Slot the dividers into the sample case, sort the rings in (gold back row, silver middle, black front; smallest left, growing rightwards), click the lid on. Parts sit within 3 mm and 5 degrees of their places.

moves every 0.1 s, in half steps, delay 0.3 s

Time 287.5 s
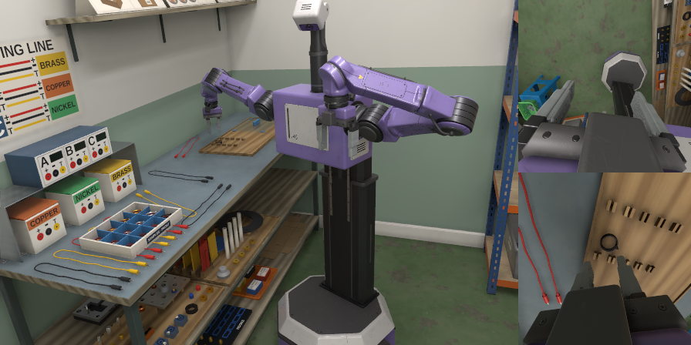C522 R429662800501600499600499508040e448583722 L546607538500600500431500573094e623584527

hold
hold
hold
hold
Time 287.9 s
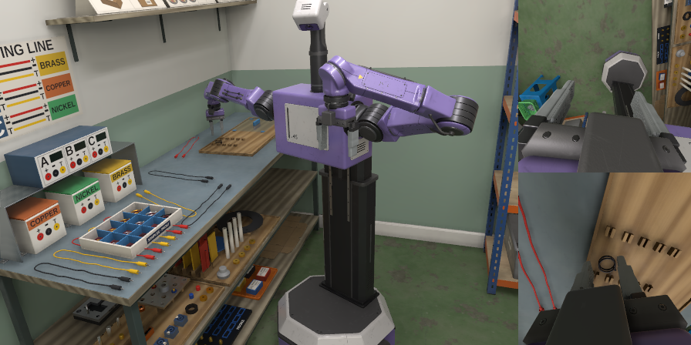C522 R431667808500600499600500510040e451594729 L546607538500600500431500573094e623584527

R502508486500500500509
R506520475
R504532472
R503538478
R502536488
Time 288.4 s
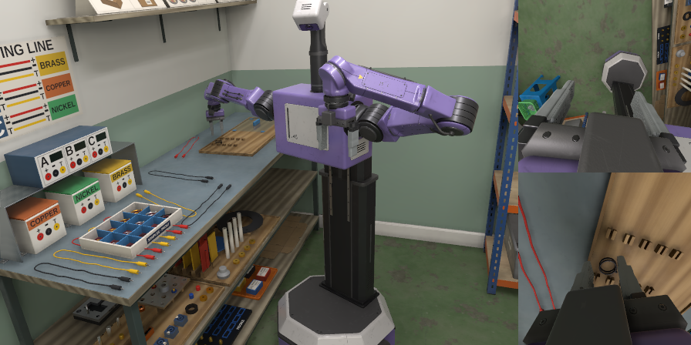C522 R430668808500600500600500509049e451594729 L546607538500600500431500573094e623584527

R502532494
hold
hold
hold
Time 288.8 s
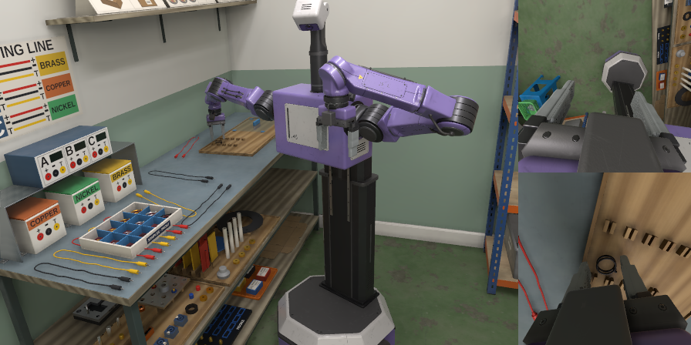C522 R431673804500600500600500509049e449592726 L546607538500600500431500573094e623584527

hold
hold
R500502500500500500460
R500500500500500500460
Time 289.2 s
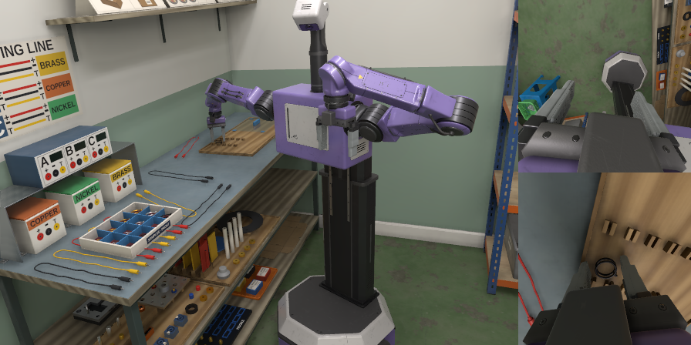C522 R431676804500600500600500509049e450593727 L546607538500600500431500573094e623584527

R500500500500500500463
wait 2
R500498500
R500492500
R500478500
R499462498500498500500
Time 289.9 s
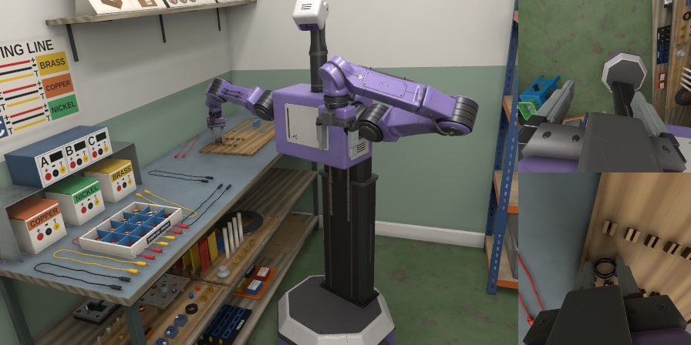C522 R431676804500600500600500509036e450593727 L546607538500600500431500573094e623584527

R497440482500494500500
R493426460500490500500
R488428423500486500500
R481442390501482498500
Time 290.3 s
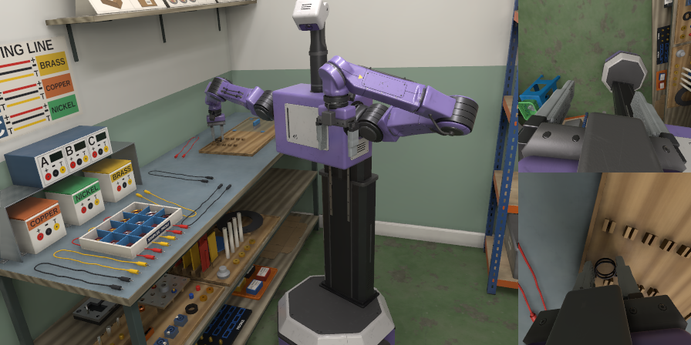C522 R431673804500600500600500510036e449592726 L546607538500600500431500573094e623584527

R478464366499480498500
R478480353499478498500
R476492351499478498500
R477496349498478499500
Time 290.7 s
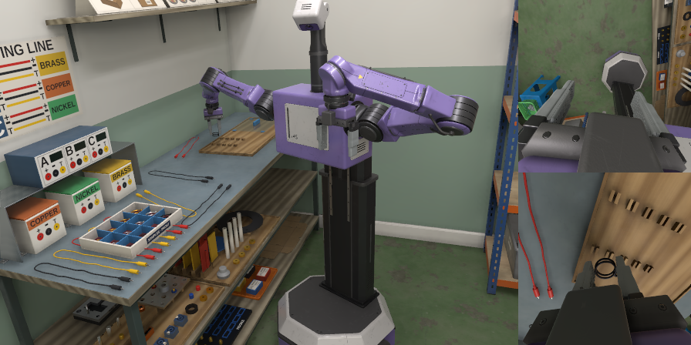C522 R429661792499600501598501518036e445579716 L546607538500600500431500573094e623584527

R477498349498480499500e494452383
R477500349498480499500
R476500351499480498500
R476502351499478498500
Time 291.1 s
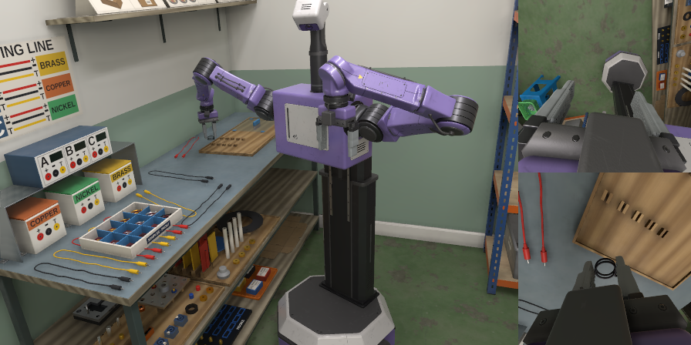C522 R425659768499600501596500529036e441567697 L546607538500600500431500573094e623584527

R476502351498478499500
R478502351498478499500e529476392
R478500353498480499500e533482393
R478500353499480498500e538486395
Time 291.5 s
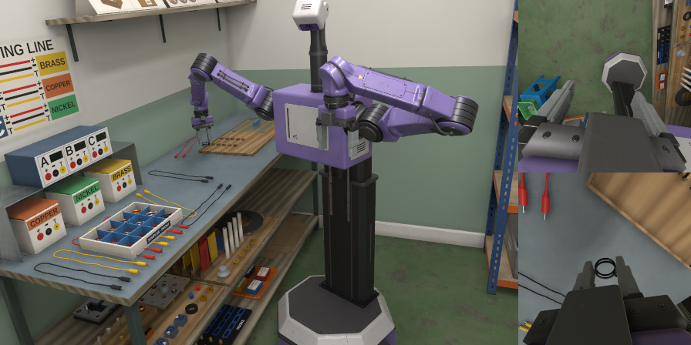C522 R421659744500600501592500540036e442560678 L546607538500600500431500573094e623584527

R476500351498480499500e545488401
R476500351498480499500e552490405
R476500351498478499500e555494410
R476500353498478499500e557498417
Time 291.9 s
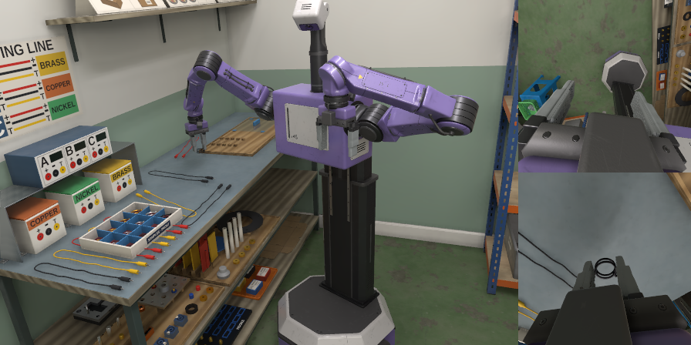C522 R418659720500600501586500550036e448556660 L546607538500600500431500573094e623584527

R476502353498480499500
R476502351498480499500
R476500351498480499500
R476500351498480499500
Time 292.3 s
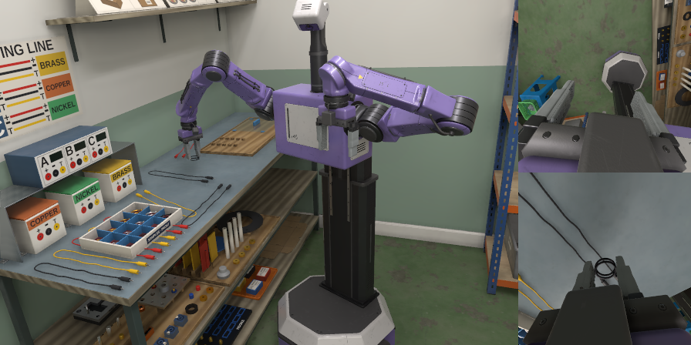C522 R414659696500600501580500560036e456555644 L546607538500600500431500573094e623584527

R476500351498480499500e547498462
R476502351500478500500e538486484
R475500350500478500500e526478504
R475500350498478501500e515478513
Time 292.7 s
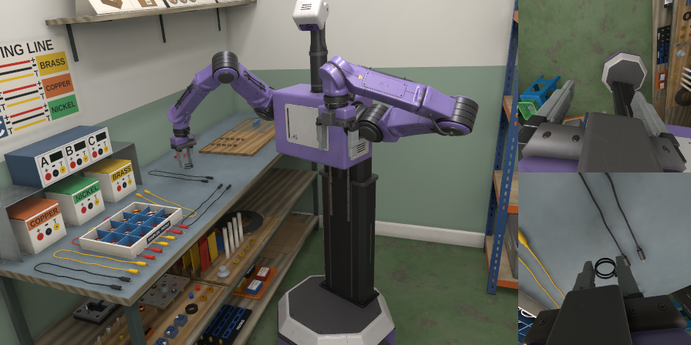C522 R411659672500600501573499569036e466556634 L546607538500600500431500573094e623584527

R474498352498480501500e504486514
R474498352498480501500e495496509
R475498350498480501500e492508498
R476498351498480499500e490520486
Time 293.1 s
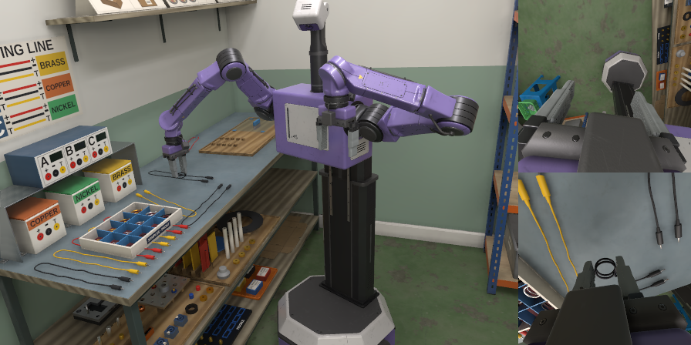C522 R407660648500600501564499577036e471554632 L546607538500600500431500573094e623584527

R476500353498480499500e482526484
R476500353500480500500e479536479
R476500353500480500500e477546472
R477502355499480502500e479556466
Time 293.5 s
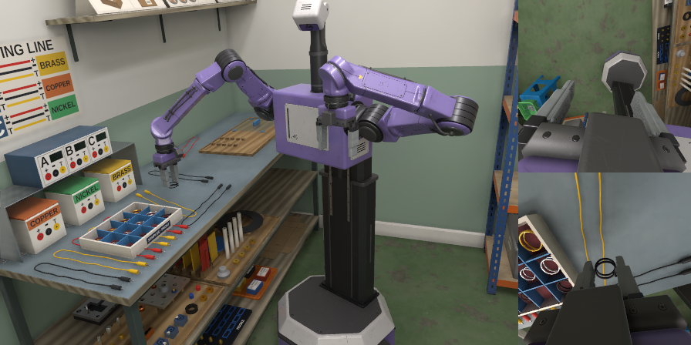C522 R403659624500600501555499584036e470554632 L546607538500600500431500573094e623584527

R478504359498480501500e474564467
R479508368498480501500e472570468
R482514382498482499500
R483518399498486499500
